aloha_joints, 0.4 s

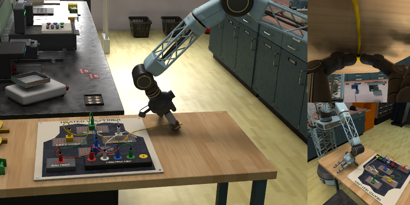R joints 17 63 1 76 -17 73 82, 677 -254 872, -55 -12 -82, 7 -99 9, 5, tips 0 -16 156, 30 119 162, 0 12 159, -30 109 169. Torso joints 590. Base. Camera 1180 1562 1701, -20 -91 -36, -98 20 4
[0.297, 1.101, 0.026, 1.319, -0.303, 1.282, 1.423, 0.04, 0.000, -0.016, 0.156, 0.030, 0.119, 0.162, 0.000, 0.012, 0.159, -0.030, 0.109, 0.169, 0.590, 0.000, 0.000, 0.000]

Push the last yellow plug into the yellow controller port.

[0.299, 1.074, 0.026, 1.325, -0.295, 1.307, 1.409, 0.00, 0.000, -0.012, 0.154, 0.030, 0.106, 0.171, 0.000, 0.004, 0.155, -0.030, 0.102, 0.173, 0.590, 0.000, 0.000, 0.000]
